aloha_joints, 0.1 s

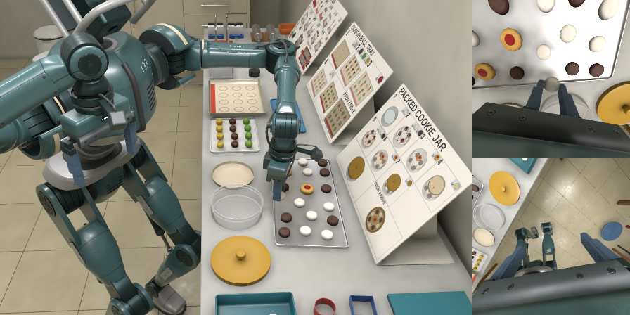R joints 127 57 -87 116 -55 110 -114, 324 -230 331, 0 0 -100, 0 -100 0, 110. L joints 90 41 -98 99 -91 82 -104, 469 172 57, 0 0 -100, 29 -96 0, 29. Torso joints 335. Base. Camera 886 -596 821, -47 65 -60, 80 60 1
[1.570, 0.709, -1.715, 1.736, -1.596, 1.428, -1.814, 0.26, 2.218, 0.992, -1.515, 2.026, -0.960, 1.925, -1.983, 1.00, 0.335, 0.000, 0.000, 0.000]

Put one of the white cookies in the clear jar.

[1.602, 0.677, -1.692, 1.795, -1.568, 1.473, -1.562, 0.25, 2.217, 0.992, -1.515, 2.026, -0.960, 1.925, -1.984, 1.00, 0.335, 0.000, 0.000, 0.000]
